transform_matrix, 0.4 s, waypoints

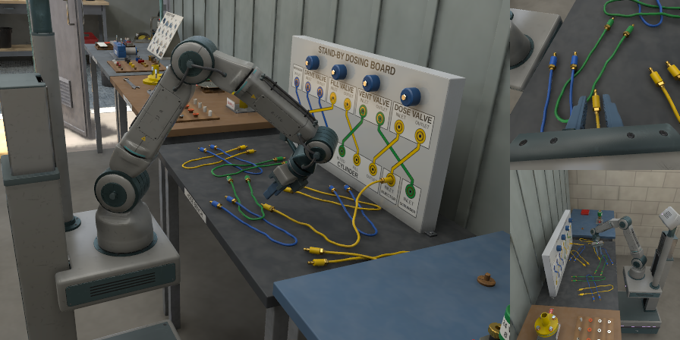R 426 -135 58, -21 60 -77, 95 32 -1, 25. Base. Camera -189 -1175 604, 44 82 -37, 89 -46 4
matrix: -0.246 0.947 -0.208 0.426 0.734 0.322 0.599 -0.135 0.634 -0.005 -0.774 0.058; gripper: 0.025
base: 0.000 0.000 0.000

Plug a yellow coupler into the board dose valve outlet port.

matrix: -0.245 0.944 -0.219 0.427 0.713 0.329 0.619 -0.137 0.657 -0.004 -0.754 0.017
